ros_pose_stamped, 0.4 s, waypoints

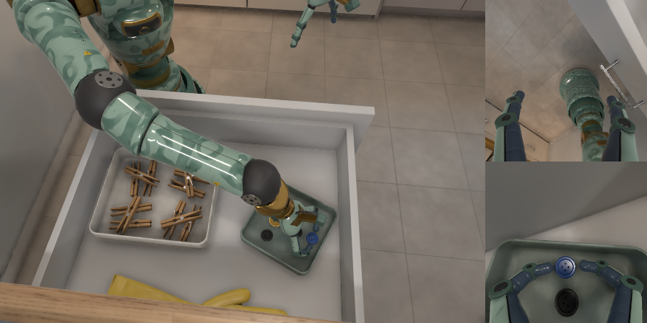R 661 -28 4, 57 29 -77, 45 -89 0, 24, tips 0 -18 84, 0 17 85. L 408 182 172, 0 0 -100, 0 -100 0, 83, tips 0 50 96, 0 -49 97. Camera 730 -233 591, -40 30 -87, 63 78 -1
right_pose: {position: {x: 0.6608, y: -0.0284, z: 0.0045}, orientation: {x: -0.915, y: -0.220, z: -0.329, w: 0.078}}
right_gripper: {position: 0.0240}
right_thumb: {thumb_x: 0.0000, thumb_y: -0.0178, thumb_z: 0.0840}
right_index: {index_x: 0.0000, index_y: 0.0171, index_z: 0.0848}
left_pose: {position: {x: 0.4084, y: 0.1820, z: 0.1718}, orientation: {x: 1.000, y: 0.000, z: -0.001, w: 0.000}}
left_gripper: {position: 0.0832}
left_thumb: {thumb_x: 0.0000, thumb_y: 0.0497, thumb_z: 0.0964}
left_index: {index_x: 0.0000, index_y: -0.0493, index_z: 0.0967}

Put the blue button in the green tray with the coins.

right_pose: {position: {x: 0.6529, y: -0.0320, z: 0.0324}, orientation: {x: -0.912, y: -0.223, z: -0.334, w: 0.082}}
right_gripper: {position: 0.0370}
right_thumb: {thumb_x: 0.0000, thumb_y: -0.0249, thumb_z: 0.0850}
right_index: {index_x: 0.0000, index_y: 0.0241, index_z: 0.0848}
left_pose: {position: {x: 0.4086, y: 0.1820, z: 0.1717}, orientation: {x: 1.000, y: 0.000, z: -0.001, w: 0.000}}
